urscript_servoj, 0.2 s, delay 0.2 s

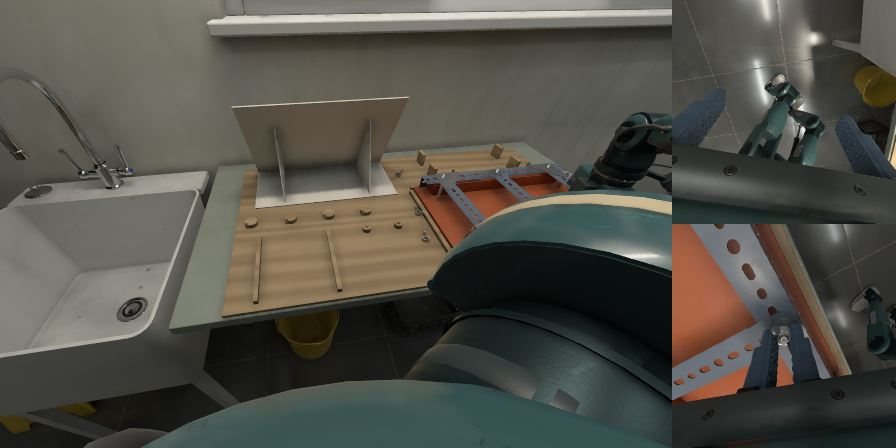R joints 48 125 -88 84 -60 61 86, 93 -709 92, 0 -1 -100, -71 71 0, 14. L joints 170 85 -134 125 -64 115 -98, 278 366 289, 1 0 -100, 62 -78 1, 110. Torso joints 419. Base. Head -39 43. Camera 94 -52 482, 57 -46 -68, -63 -78 0
servoj([0.8335, 2.1856, -1.5341, 1.4593, -1.0485, 1.0733, 1.5032]) # right
rq_move(223) # right
servoj([2.9688, 1.4893, -2.3438, 2.1834, -1.1160, 2.0092, -1.7142]) # left
rq_move(0) # left
set_torso([0.419])
set_base([0.000, 0.000, 0.0000])
set_head([-0.6798, 0.7503])

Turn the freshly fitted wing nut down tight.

servoj([0.9049, 2.1846, -1.5413, 1.4683, -1.1193, 1.1164, 1.0975]) # right
rq_move(170) # right
servoj([2.9688, 1.4889, -2.3434, 2.1818, -1.1154, 2.0099, -1.7152]) # left
